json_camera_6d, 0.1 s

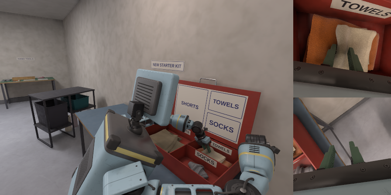R 545 382 711, 32 89 33, 28 24 -93, 36. L 461 400 1114, 44 88 20, 44 -1 -90, 30. Base. Camera 1561, 1 -97 -26
{"right": {"position": [0.545, 0.382, 0.711], "rotation": [0.906, -0.389, 0.169, 0.278, 0.245, -0.929], "gripper": 0.036}, "left": {"position": [0.461, 0.400, 1.114], "rotation": [0.786, -0.482, 0.386, 0.436, -0.009, -0.900], "gripper": 0.030}, "base": [0.000, 0.000, 0.000]}

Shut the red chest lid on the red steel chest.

{"right": {"position": [0.545, 0.382, 0.711], "rotation": [0.906, -0.389, 0.169, 0.278, 0.245, -0.929], "gripper": 0.036}, "left": {"position": [0.460, 0.393, 1.113], "rotation": [0.787, -0.480, 0.387, 0.442, 0.003, -0.897], "gripper": 0.030}, "base": [0.000, 0.000, 0.000]}
